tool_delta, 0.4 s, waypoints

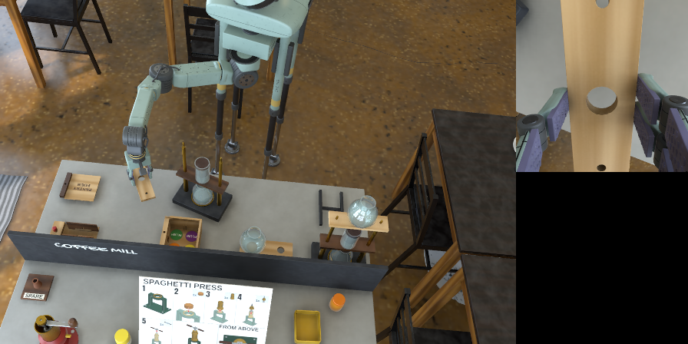R -320 1601 1093, -1 100 -1, -92 -1 -38, 55. Base. Camera 1730, 7 81 58, 100 -8 0

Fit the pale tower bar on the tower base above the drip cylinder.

R426406409501499447489 B500500500
